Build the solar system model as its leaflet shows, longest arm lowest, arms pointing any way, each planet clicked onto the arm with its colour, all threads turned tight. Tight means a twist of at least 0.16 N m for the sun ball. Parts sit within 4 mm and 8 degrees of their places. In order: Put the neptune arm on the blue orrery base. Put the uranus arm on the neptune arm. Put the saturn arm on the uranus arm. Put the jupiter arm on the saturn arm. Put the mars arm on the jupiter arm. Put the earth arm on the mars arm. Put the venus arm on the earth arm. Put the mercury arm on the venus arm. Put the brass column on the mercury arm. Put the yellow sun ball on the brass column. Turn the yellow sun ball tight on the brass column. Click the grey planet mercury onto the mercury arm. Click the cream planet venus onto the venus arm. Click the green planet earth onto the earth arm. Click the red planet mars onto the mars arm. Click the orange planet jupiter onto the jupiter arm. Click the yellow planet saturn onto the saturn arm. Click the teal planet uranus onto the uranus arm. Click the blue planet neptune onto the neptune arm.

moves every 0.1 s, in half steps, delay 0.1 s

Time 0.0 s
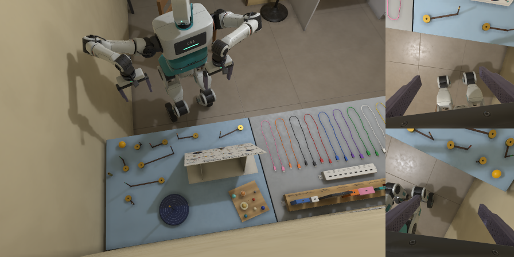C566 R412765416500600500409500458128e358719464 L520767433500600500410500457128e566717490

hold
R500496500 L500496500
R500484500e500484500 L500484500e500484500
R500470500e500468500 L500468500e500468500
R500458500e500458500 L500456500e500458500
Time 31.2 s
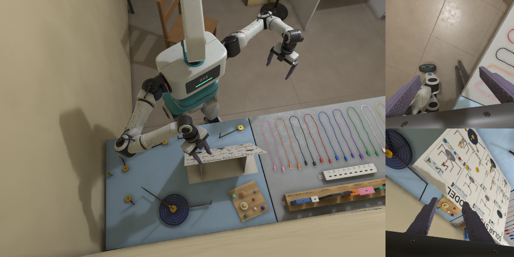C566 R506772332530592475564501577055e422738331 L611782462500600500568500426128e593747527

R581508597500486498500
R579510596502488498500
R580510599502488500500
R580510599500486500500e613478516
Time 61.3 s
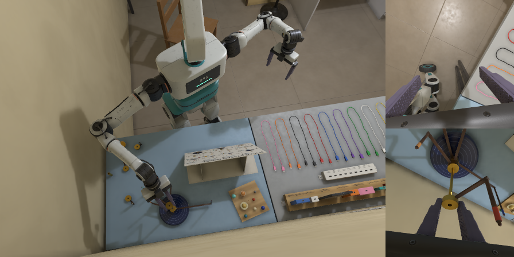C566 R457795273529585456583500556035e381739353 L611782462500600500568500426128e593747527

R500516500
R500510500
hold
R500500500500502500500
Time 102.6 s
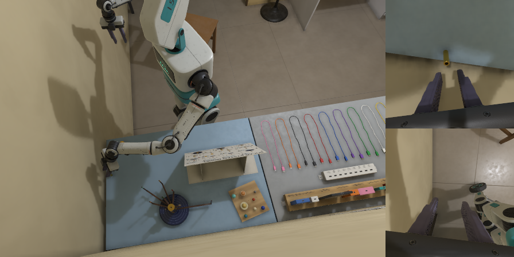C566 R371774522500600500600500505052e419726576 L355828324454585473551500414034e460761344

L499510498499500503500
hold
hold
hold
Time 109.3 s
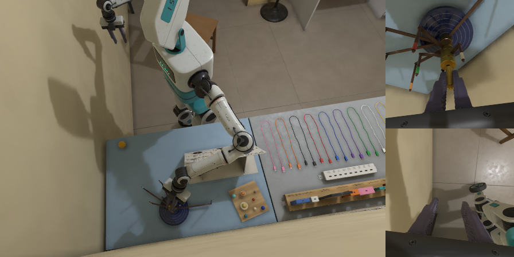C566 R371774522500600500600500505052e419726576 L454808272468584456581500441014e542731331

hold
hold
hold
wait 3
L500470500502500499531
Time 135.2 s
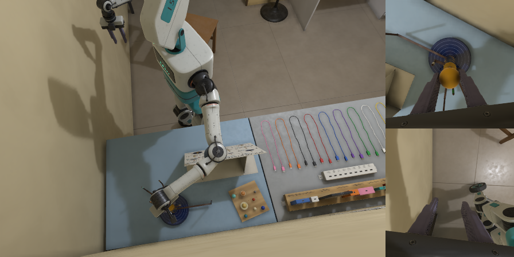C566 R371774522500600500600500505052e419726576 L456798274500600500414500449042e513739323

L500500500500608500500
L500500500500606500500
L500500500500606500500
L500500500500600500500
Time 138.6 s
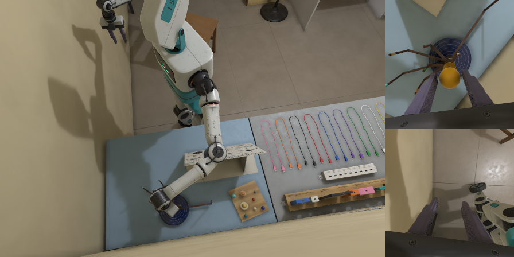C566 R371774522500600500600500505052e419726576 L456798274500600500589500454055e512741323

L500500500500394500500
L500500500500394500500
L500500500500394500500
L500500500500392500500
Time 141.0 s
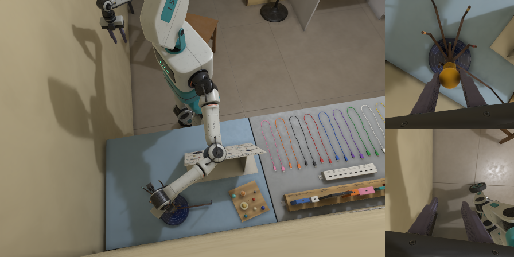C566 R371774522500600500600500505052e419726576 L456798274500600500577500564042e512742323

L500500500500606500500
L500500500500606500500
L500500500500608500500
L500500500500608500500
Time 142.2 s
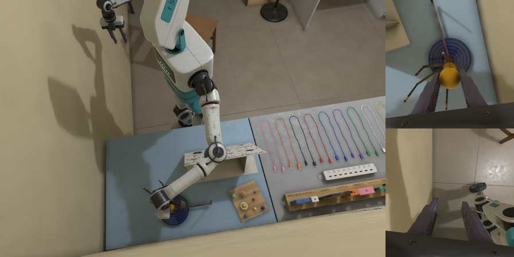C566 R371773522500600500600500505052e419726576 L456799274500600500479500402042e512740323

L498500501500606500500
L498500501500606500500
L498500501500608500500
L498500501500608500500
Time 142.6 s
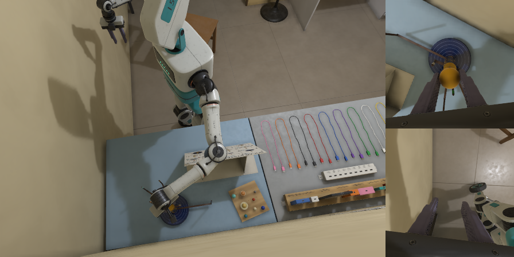C566 R371774522500600500600500505052e419726576 L456799274500600500414500449042e512739323

L498500501500608500500
L499500503500608500500
L499500503500606500500
L499500503502598499500
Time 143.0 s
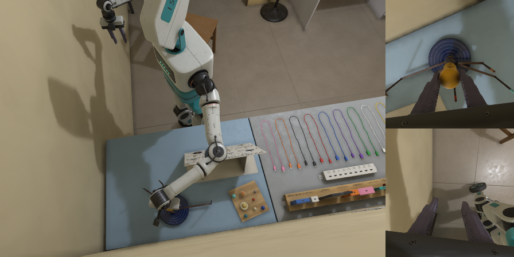C566 R371773522500600500600500505052e419726576 L456799274500600499404500529042e513739323

L499500503502562499500
L501500502500522500500
hold
hold
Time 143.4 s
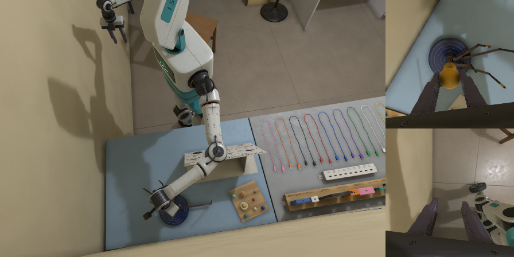C566 R371774522500600500600500505052e419726576 L456799274500600499422500562042e513739323

L499500503502498499513
hold
hold
L501500502500500500500
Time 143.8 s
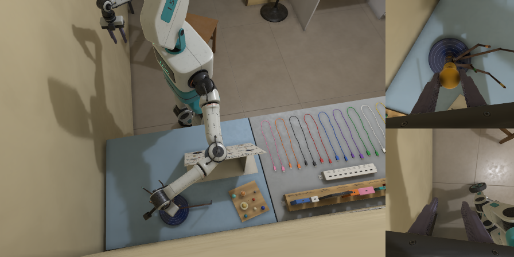C566 R371773522500600500600500505052e419726576 L456799274500600500421500562044e513739323

hold
hold
L499500498500474500500
L499500498500432500500
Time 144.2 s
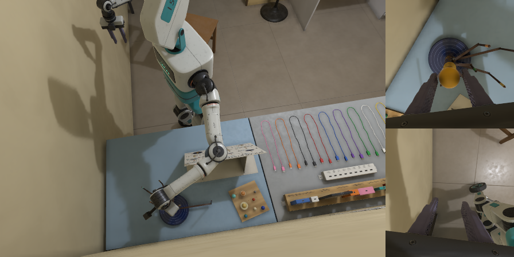C566 R371774522500600500600500505052e419726576 L456799274500600500420500560055e513739323

L500500500500404500500
L501500502500394500500
L501500502500392500500
L500500500500394500500
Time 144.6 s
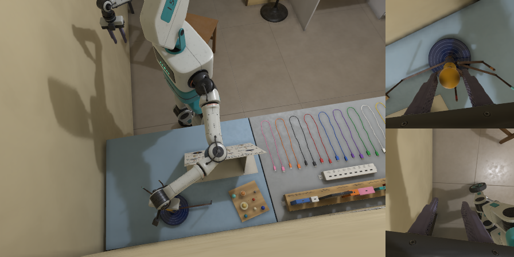C566 R371774522500600500600500505052e419726576 L456799274500600500400500491055e513740323

L500500500501394502500
L500500500501394502500
L500500500500394500500e503496501
L500500500500394500500
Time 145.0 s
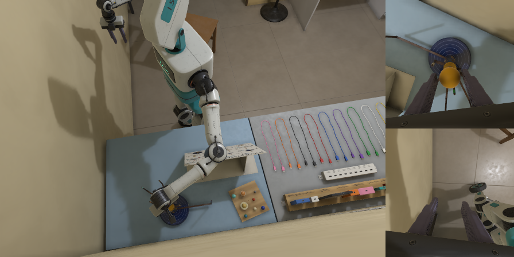C566 R371774522500600500600500505052e419726576 L456799274500600500438500421055e513740323

L499500498500394500500
L500502500500394500500
L500500500500394500500
L502498499500394500500
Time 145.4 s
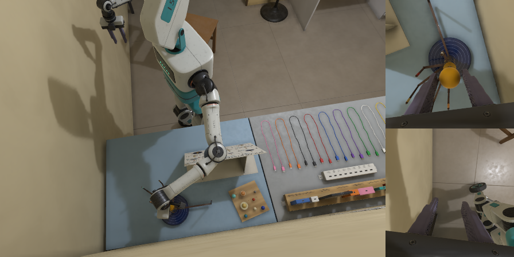C566 R371774522500600500600500505052e419726576 L456799274500600500515500401055e512740323

L500500500500394500500
L500502500500394500500
L500500500500394500500
L500500500500394500500
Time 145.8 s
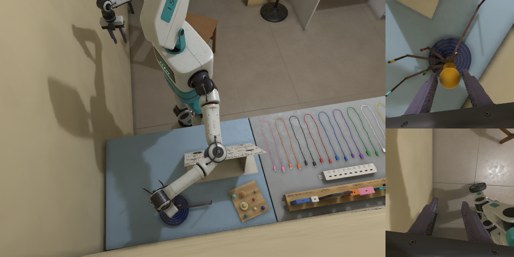C566 R371774522500600500600500505052e419726576 L456799274500600500583500443055e512741323

L498500501500394500500
L498500501500394500500
L500500500500394500500
L500500500500394500500
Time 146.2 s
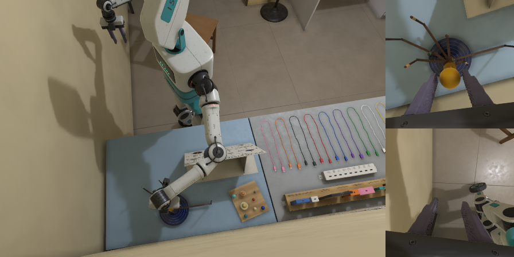C566 R371774522500600500600500505052e419726576 L456799274500600500598500522055e512742323

L500500500500392500500
L500500500500392500500
L500500500502418499496
L500500500502462499500
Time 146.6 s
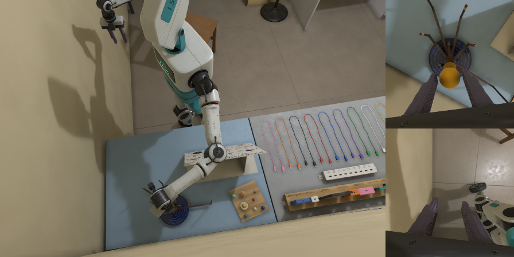C566 R371774522500600500600500505052e419726576 L456799274500600500552500585055e512742323

L500500500
hold
L500500500500502500496
hold
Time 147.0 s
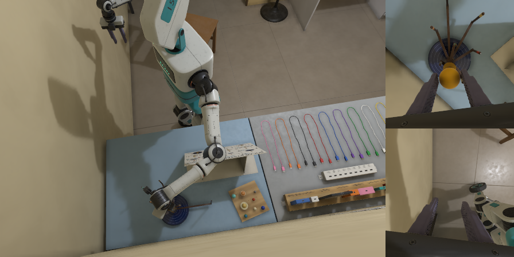C566 R371774522500600500600500505052e419726576 L456799274500600500544500590047e511742323

L500500500500500500496
hold
L500500500500500500496
hold
hold
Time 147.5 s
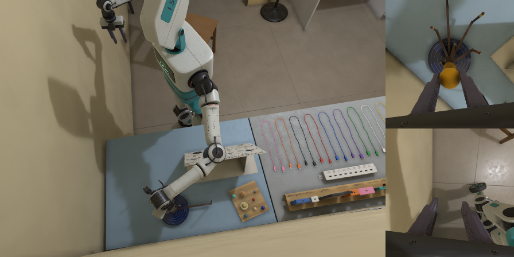C566 R371774522500600500600500505052e419726576 L456799274500600500545500590042e511742323

hold
L500500500500526500496
L500500500498570501500
L500500500498598501500
L500500500500608500500
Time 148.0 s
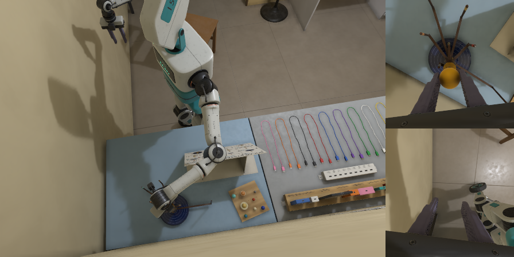C566 R371774522500600500600500505052e419726576 L456799274500600500579500561042e512742323

L500500500500610500500
L500500500500610500500
L500500500500610500500
L500500500500610500500
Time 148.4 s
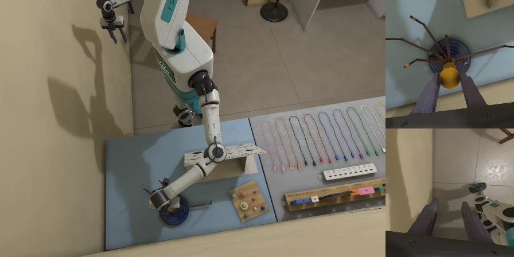C566 R371774522500600500600500505052e419726576 L456799274500600500598500481042e512741323

L500500500500610500500
L500500500500608500500
L500500500500608500500
L498500501500610500500
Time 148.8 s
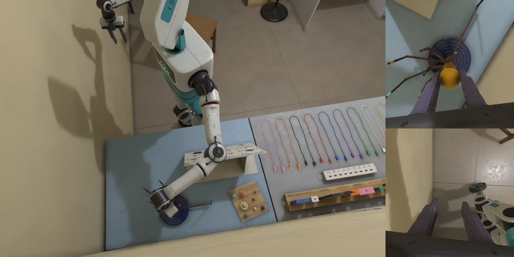C566 R371774522500600500600500505052e419726576 L456799274500600500551500414042e512741323

L498500501500610500500
L498500501500610500500
L498500501500610500500
L498500501500610500500
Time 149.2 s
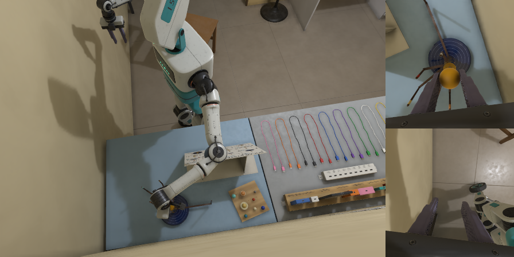C566 R371773522500600500600500505052e419726576 L456799274500600500470500405042e513740323

L498500501500610500500
L498500501500610500500
L498500501500610500500
L499500503500610500500
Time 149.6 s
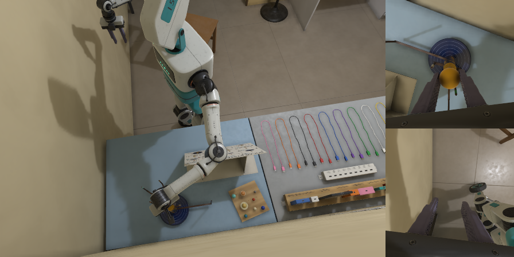C566 R371774522500600500600500505052e419726576 L456799274500600499409500459042e513740323

L499500503502610499500
L499500503502610499500
L499500503500596500500
L500500500500572500500
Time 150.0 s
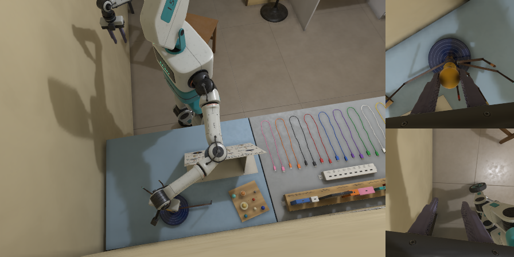C566 R371774522500600500600500505052e419726576 L456799274500600500407500536043e513739323

L499500498500552500500
L500500500500536500500
L500500500500522500500
hold
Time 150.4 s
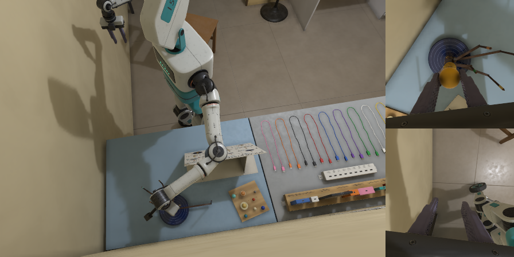C566 R371774522500600500600500505052e419726576 L456799274500600500420500560043e513739323

L500500500500504500500
hold
hold
L500500500500502500513
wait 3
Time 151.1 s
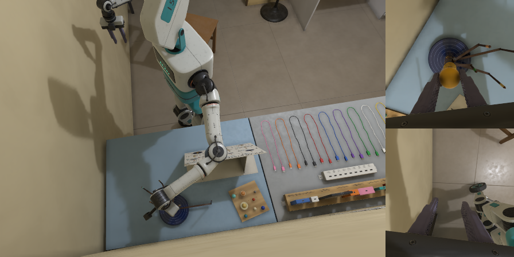C566 R371774522500600500600500505052e419726576 L456799274500600500421500561051e513739323

hold
hold
L500482500500500500471
L500452500500498500500
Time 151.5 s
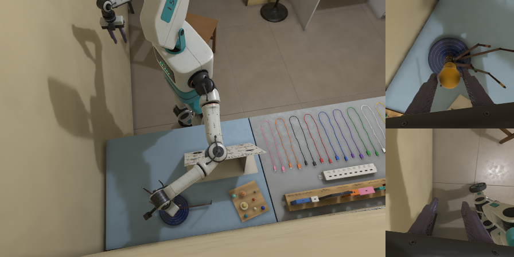C566 R371774522500600500600500505052e419726576 L456797274500600500421500562055e513739323

L514430503500488500500
L537426510500476500500
L566446515500468500500
L597484521502466499500
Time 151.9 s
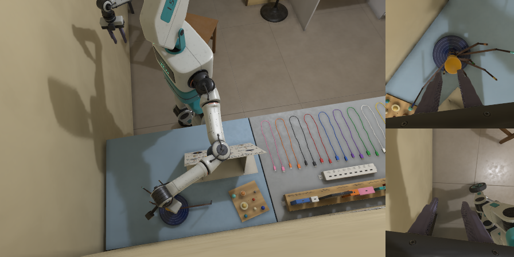C566 R371774522500600500600500505052e419726576 L464783276500600499412500548026e520734323

L613512525502468499500
L616518526503470501500
L617516527503470501500
R500500500 L617516527502470499500e596464557
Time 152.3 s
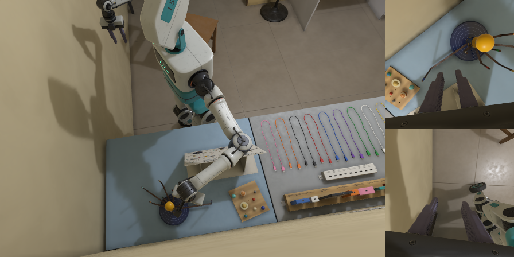C566 R371774522500600500600500505052e419726576 L490786281500600499403500526026e544728333

L616516526502470499500
L616516526501468502500
L616516526500468500500
L616516526502470499500e556478566
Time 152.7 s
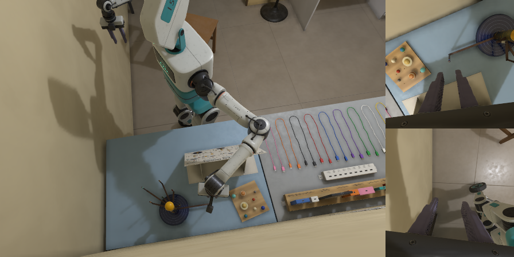C566 R371773522500600500600500505052e419726576 L516790287500600499400500502026e561720347

L616516526502470499500
L616516526502470499500
L616514526500470500500
L616514526500470500500e530494554
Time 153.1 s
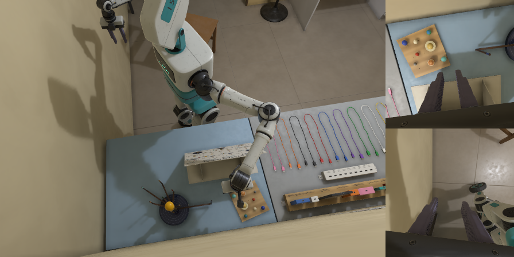C566 R371774522500600500600500505052e419726576 L541793293500600500402500478026e571716361

L613522525500468500500
L609536523500466500500
L593558519502464499500
L569584515502462499500e507524507
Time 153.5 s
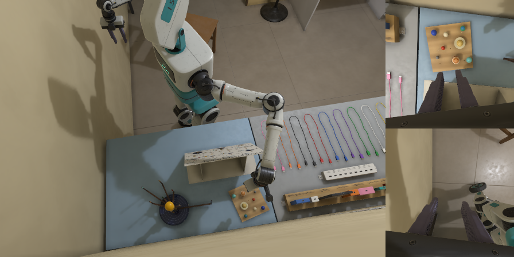C566 R371774522500600500600500505052e419726576 L565802298499600500411499454026e575717370

L540604507499464498500e503536493
L515614502499468498500e496540479
L503604501499472498500
L500580500499478498500
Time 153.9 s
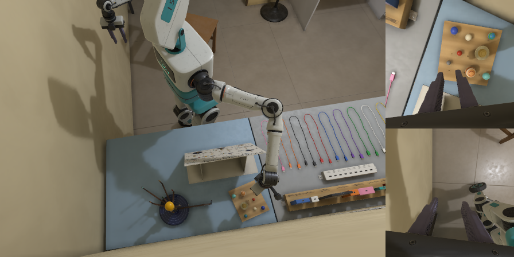C566 R371773522500600500600500505052e419726576 L570826299499600500426500433026e575725366

L500550500499486498500
L500520500
hold
hold
